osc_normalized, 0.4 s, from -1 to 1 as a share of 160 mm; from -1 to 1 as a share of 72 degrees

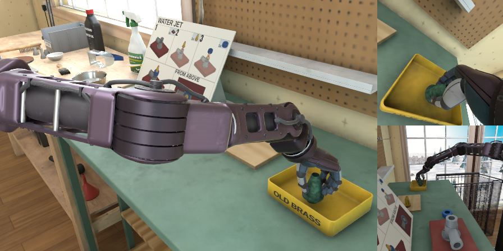R 400 -624 49, 0 0 -100, 74 -67 0, 23, tips 13 21 104, 18 57 106, 3 57 105, -10 50 102, -23 51 92. Base. Camera -213 -718 515, 75 47 -47, 50 -87 -7

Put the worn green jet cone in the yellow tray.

[0.000, 0.004, -0.051, 0.000, 0.000, 0.000, 0.81, 0.001, 0.024, -0.004, 0.003, -0.006, -0.001, 0.000, 0.000, 0.000, 0.000, 0.000, 0.000, 0.000, 0.000, 0.000, 0.000, 0.000, 0.000]
